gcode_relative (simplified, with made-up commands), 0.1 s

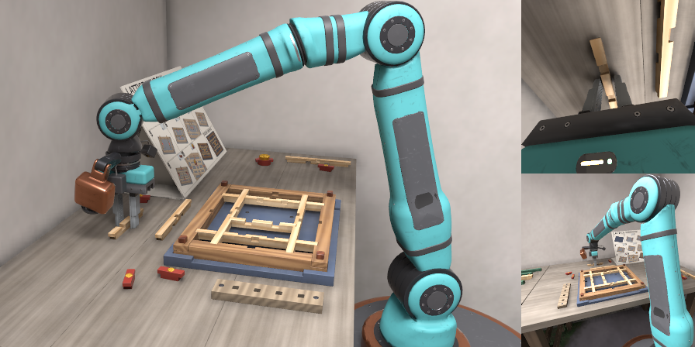R 731 127 814, 0 0 -100, -99 14 0, 23. Camera 398 1089 1264, 5 -95 -32, -100 -7 4

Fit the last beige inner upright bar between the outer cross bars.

G91 G1 X0.0 Y0.0 Z0.0 A0.0 B0.0 C0.0 S0.2
